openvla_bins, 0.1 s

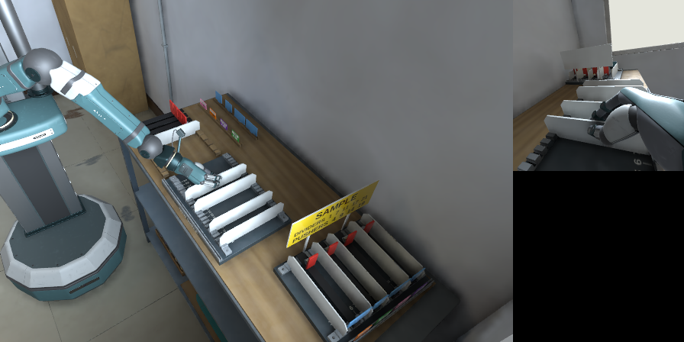R -137 24 1175, 62 21 76, 53 59 -60, 0, tips 17 40 123, 25 54 126, 7 54 125. Base. Camera 948, 7 -70 -72

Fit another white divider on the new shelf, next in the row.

128 126 126 128 128 128 12 128 126 128 128 130 128 128 130 128 128 128 128
